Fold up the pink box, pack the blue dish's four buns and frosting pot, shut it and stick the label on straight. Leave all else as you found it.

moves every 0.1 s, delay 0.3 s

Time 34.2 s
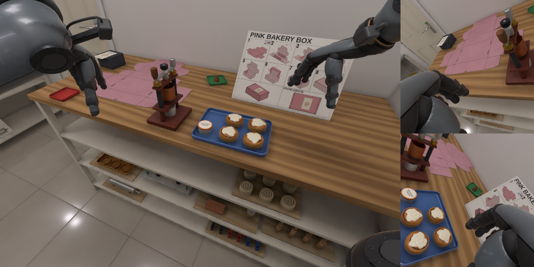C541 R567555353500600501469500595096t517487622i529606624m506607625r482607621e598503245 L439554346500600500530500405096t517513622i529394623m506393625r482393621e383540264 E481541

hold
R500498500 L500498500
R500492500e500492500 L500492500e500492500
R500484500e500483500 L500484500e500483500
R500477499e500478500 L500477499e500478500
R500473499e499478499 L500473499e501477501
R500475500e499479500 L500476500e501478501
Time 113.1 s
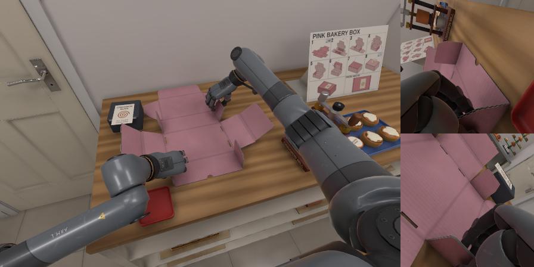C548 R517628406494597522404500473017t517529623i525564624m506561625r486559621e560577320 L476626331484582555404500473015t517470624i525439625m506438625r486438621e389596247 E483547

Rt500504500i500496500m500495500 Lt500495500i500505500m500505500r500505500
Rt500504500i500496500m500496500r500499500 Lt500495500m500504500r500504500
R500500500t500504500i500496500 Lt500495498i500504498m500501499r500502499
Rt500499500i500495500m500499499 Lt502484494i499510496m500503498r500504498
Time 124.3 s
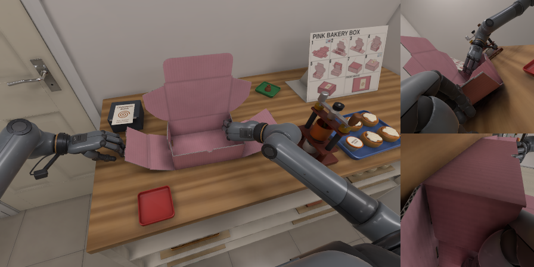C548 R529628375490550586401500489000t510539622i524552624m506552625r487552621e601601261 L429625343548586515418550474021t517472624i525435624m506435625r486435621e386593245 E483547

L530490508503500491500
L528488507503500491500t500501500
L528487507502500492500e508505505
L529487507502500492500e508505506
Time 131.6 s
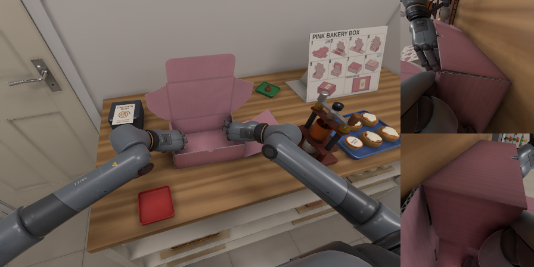C547 R529629375490550586401500489000t510539622i524553624m506552625r487552622e601601262 L475632357495582557401505484009t514465622i525441623m506438623r486441620e395594261 E483547

Li500499500m500499500
Lt501496499
L501514501t500499500i500500501m500501500
L501515501i500502500m500502500
hold
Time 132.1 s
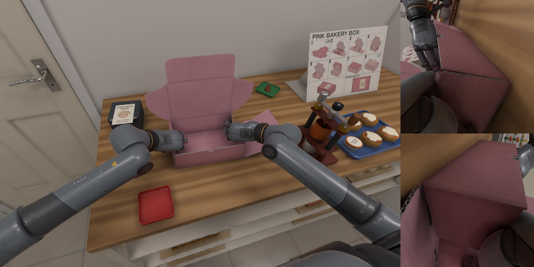C547 R529628375490550586401500489000t510539622i524553624m506552625r487552622e601601262 L475632357495582557401505484011t515466623i525440623m506437624r486441621e395594261 E483547

hold
hold
L499507502t503499500i500500501m500503501r500505500
L499501502
L499500502i500501501m500504501r501506500
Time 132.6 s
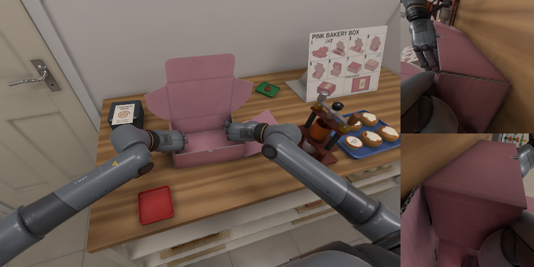C547 R529628375490550586401500489000t510539622i524553624m506552625r487552622e601601262 L476632357496583556401505484012t514469623i525442623m506439624r486441621e395594262 E483547

Li500503501m500505500r500501499
Li500504500m500505500
Li499505500m500506500
Lt501493499i500503499m500502499
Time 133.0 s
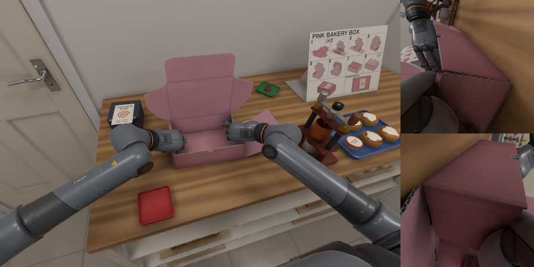C547 R529628375490550586401500489000t510539622i524553624m506552625r487552622e601601261 L475631357495582556401505485011t516469624i525441624m506442625r487444622e395594261 E483547

Lt502482495i499508497m500504497r500502499
Rt508527488r500495498 Lt503472489i499513493m500507495r500503499
L499505501t503476491i499512495
L500509501t503480493i499509496m500506497
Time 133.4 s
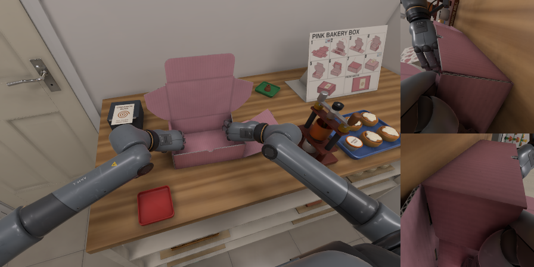C547 R529628375490550586401500489000t510539622i524553624m506552625r487552622e601601261 L476631357495582557401505485008t516470624i524445625m506445626r487444621e395594261 E483547

L500512501t503483494i499508497m500505498
L500515501t503484495i499507497m500504498
L499515501t503485495i500506497
L499515501t503485496r500501500
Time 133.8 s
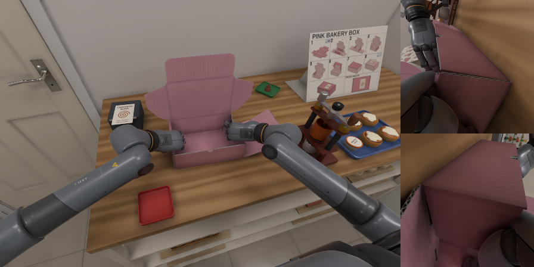C547 R529628375490550586401500489000t510539622i524553624m506552625r487552622e601601262 L475632357495582557401505484004t516466623i524446624m506445624r487445621e395594261 E483547

Lt503486496i500506498m500503499
hold
Lt502490497i500504499m500502499
L499515501t501497499i500501499m500501499
L499516501t500501500i500499500m500499500r500499500
Lt500501500i500498500r500498500
Lt501501500i500498500m500498500r500497500
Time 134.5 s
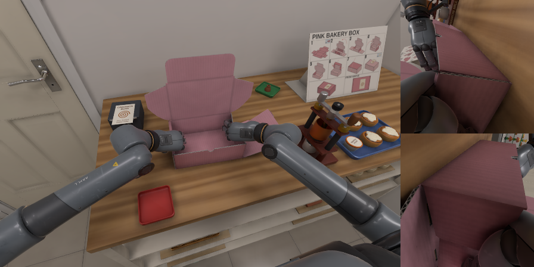C547 R529628375490550586401500489000t510539622i524553624m506552625r487552622e601601262 L476632357495582557401505484005t515467623i524446624m506446624r487445621e396594261 E483547

Lt501501500i500497500m500497500r500497500
Lt501502500i500497500m500496500r500497500
Rt506521492i499489495m500493497r500496498 L498512502t502498500i500500501m500502501r500503500
Rt502507498i500496499m500498499r500499499 L498505503i500502501r500505500
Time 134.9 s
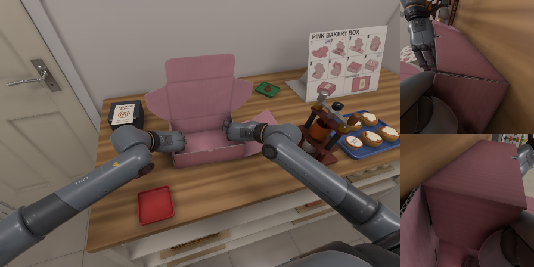C547 R529628375490550586401500489000t510539622i524553624m506552625r487552622e601601262 L476633357495583556401505484009t514471623i524445624m506444624r487443621e396594261 E483547

R501510501t500499500i500501500m500501500r500501500 L498499504502501501500m500505500
R501505501t500499500i500501500m500501500r500501500 L498498504i500505500m500505500r500504500
R501497500t500499500i500502500m500502500r500502500 Lt501493499i500503499m500502499r500505500
R503479496498499500500t501499500i500502500m500502500r500503500 Lt502482495i499508496m500504497r500503499
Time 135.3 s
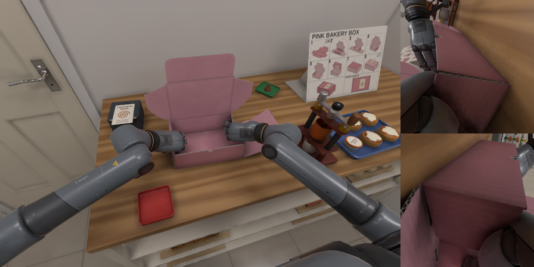C547 R529628375490550586401500489000t509538622i524553624m506552625r487552621e601601262 L476633357496583555401505485011t516471624i524443625m506444625r487444621e395594262 E483547

R505462492493498500500t502495500i501506500m500507500r499507500 Lt503472490i499512494m500507496r500505498
R507464492487497499500t504491500i501510500m500511499r499512500 L500499500t503470488i499513494m500508496r500506497
R508473496483496498500t505493500e512473521 L500499500501500500500t504470488i499514494m500509496
R507478499481495499500t505497501 L499499500
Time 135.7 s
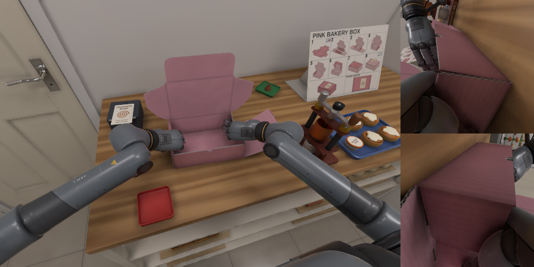C548 R529625373490553585401500488003t509536623i524555624m506555625r487554622e603599261 L475632357495582557401505485005t517469624i524447624m506447624r487447622e395593260 E483547

R505481498481495499500i500502501 L495499498
R501484495481496500500 L484499493
R496487494481497502500t501500500 L472499489
R491491493482498503500 L463500486
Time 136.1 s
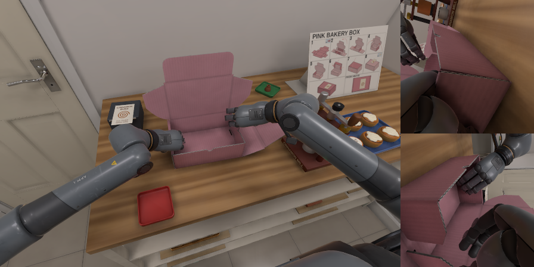C548 R532612370486570570401497483020t514528623i525565624m506565624r486566622e609588269 L475632357495582557401504485004t516467624i524447624m506447625r487447621e395593260 E483547

R489495492482498504500 L459500485500499499500
R489497492483498504500 L457500485
R491498493484498504500 L457499486500499500500
R493499495485498505500 L457500487
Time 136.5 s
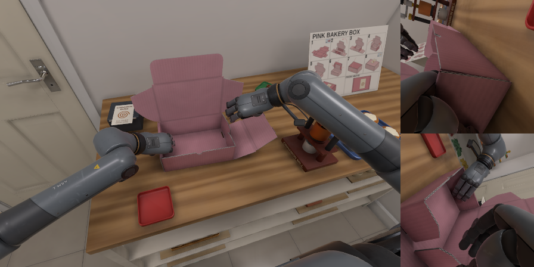C548 R531607367481586547403490480021t516528624i525566625m506565624r486566622e608582278 L464632353495582557401504485004t516467624i524447624m506447625r487447621e387590254 E483547

R494501496485498506500 L456500488
R496503497486499507500 L456500488500499500500
R497503497486499507500 L456499489
R497504497486499507500 L456499490
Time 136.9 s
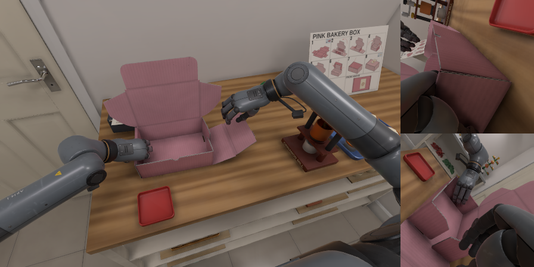C548 R526606363474593524404478481021t516528624i525566625m506566624r486566622e605583285 L445632348494582557401505484004t517467624i524447624m506447625r487447621e377582243 E483547

R497507498487498507500 L457500490
R497524499491499506500 L468500493500499500500
R497541499494500505500 L481500496
R499552499497500505500 L492500498
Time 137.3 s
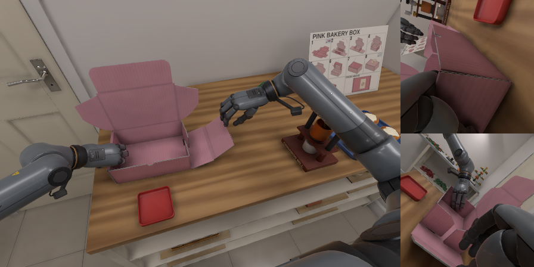C548 R524607361465593506407466485021t516528624i525566625m506566624r486566622e601585288 L428632343494582557402504483004t517467624i524447624m506447625r487447621e371571233 E483547

R500552500499500504500
R500533500e494509498 L500500500500500499500
R499511500
hold
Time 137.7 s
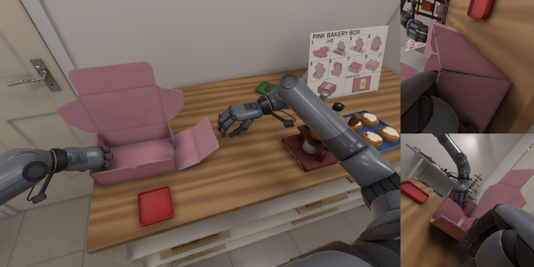C548 R523622360455589494412455488021t516528624i525566625m506566624r486566622e596593287 L416632341493582557402504482003t517467624i524447624m506447625r487447621e370567230 E483547

hold
hold
hold
L501500499
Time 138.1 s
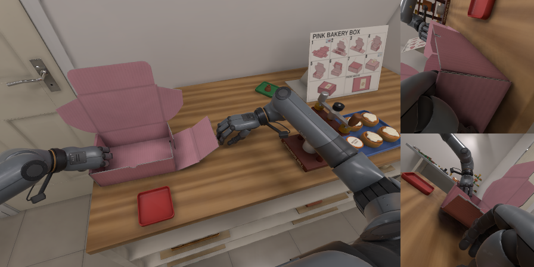C548 R522631360454588494412453489021t516528624i525566625m506566624r486566622e594595287 L416632341494582557402505482003t517467624i524447624m506447625r487447621e370567229 E483547

hold
hold
hold
R487499498500498502500t500497500i500502500m500503500r500502499 L500504500500499500500t502478492i499510496m500507497r500505498
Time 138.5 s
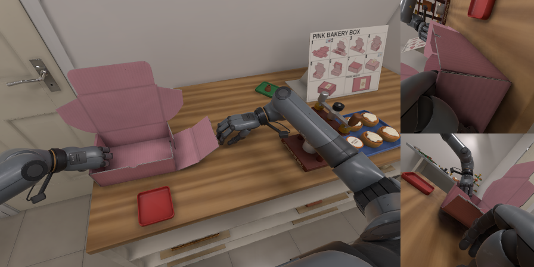C548 R522631360454589494412453489021t516528624i525566625m506566624r486566622e594595287 L416632341494582557402505482003t517467624i524447624m506447625r487447621e370567229 E483547

R473497497499496504500t500492500i501508500m500508500r499508499 L501507500t501492498i500503499m500502499r500502499
R467494495499496506500t500490500i501510500m500510500r499510500 L501506500t500501500i500499500m500499500r500499500
R468491495499498508500m500508500 Lt500501500m500499500r500499500
R470488493498499509500m500505500 Lt500501500i500498500m500498500r500498500
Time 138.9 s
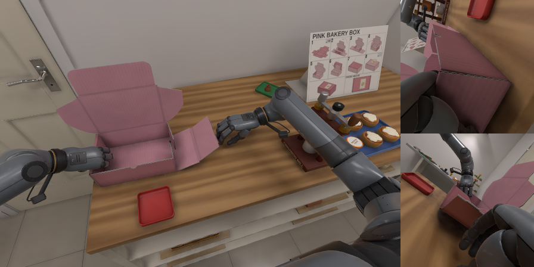C548 R520631360453588493413453488022t516527624i525566625m506566624r486566621e593595287 L416632341493582557402504482004t516467624i524447624m506447625r487447621e370568230 E483547

R471486493498500509500m500503500 Lt500502500i500497500m500497500r500498500
R471485493498500509500 Lt500504500i501493500m500493500r499493500
R470485492498500509500 Li501493500m500493499r499492499
R470486492498500509500e490507501 Lt501500500m500495500
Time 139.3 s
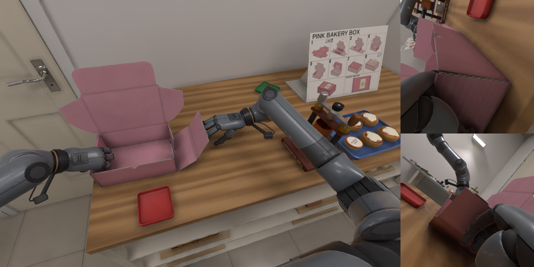C548 R506627358444582490419443485041t516518624i526576625m506576624r485576621e587599290 L416633341493582557402505481008t516470624i524446624m506445625r487445622e370568230 E483547

R469489492499500507500 Lt501497499r500497500
R468491492 L499504500501499500500t500496500
R467493492500500499500m500500501
R468496492501500493500m500499500
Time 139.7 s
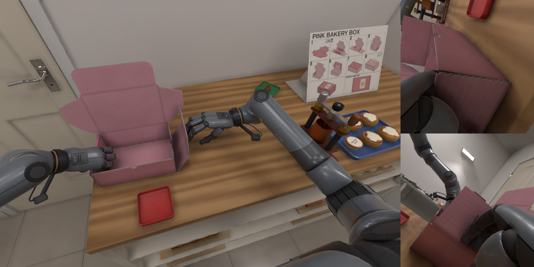C548 R495621355435575488426434487042t516518624i526576625m506577624r485576621e583603290 L416633341493582556402505481018t516473624i525439624m506439624r486439621e370568230 E483547

R470500493503500488500i500502500m500498500
R476504493504499484500
R481508494504499481500i501507501 Lt502495499
R487510496504499480500i500505501 Lt502494499
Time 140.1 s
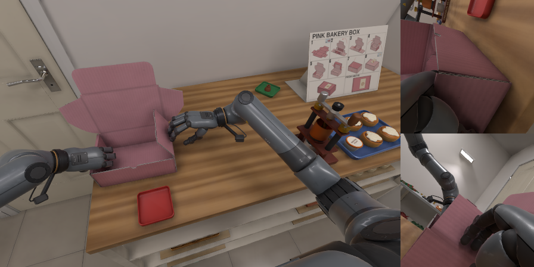C548 R480617352435575488426434487040t516518624i526572624m506577625r485576621e579603292 L416633341493582556402505480017t516471624i525438624m506438625r486437621e370568230 E483547

R492510498504500480500i500501500 Lt502493499
R495510499504500480500i500499500 Lt502493498
R496509499504500481500
R497505500503500488500i500499500 Lt503492498
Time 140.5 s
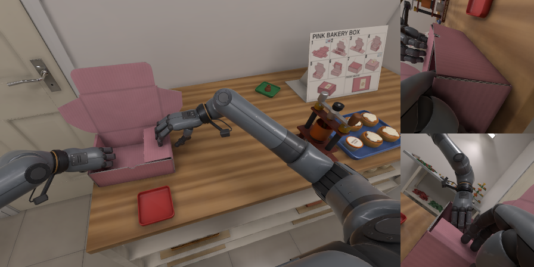C548 R473618350453588491414452483042t516518624i526577625m506576624r485576621e577597300 L416633341492582557402505480019t516473624i525438624m506438625r486437621e370568230 E483547

Ri500499500
R501501501 Lt503492498
Lt503491498
Ri500499500 L502503499
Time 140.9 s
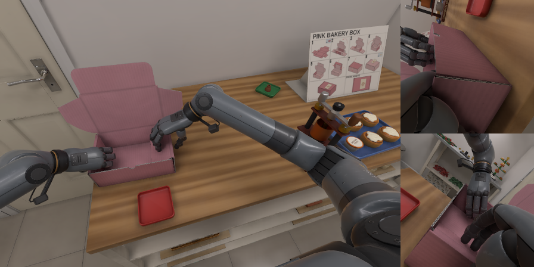C548 R471622349479598496404479481043t516517624i526576625m506577624r485576621e575592307 L416633341492582557402504480018t516472624i525438624m506438625r486437621e370568230 E483547

Lt503490498
R500502501501500499500t501503500r500497500
R500508501506500496500t501508500m500499500r501491500
R500514501513500494500t500502500r500495500 Lt503490498
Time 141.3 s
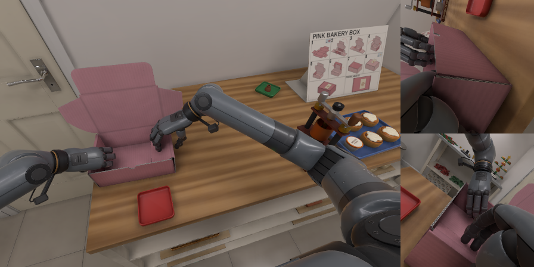C548 R471622349480598496404479480043t516517624i526576625m506577625r485576621e574592307 L416633341492582557402504480017t516472624i525438624m506438625r486437621e370568230 E483547

R500517501516501495500t500505499i500496499m500498499 Lt503489498
R500516502517501496500r500499499
R500512502518500499500t500504499i500494499m500497499
R501510502518499502500m500498500r500499500
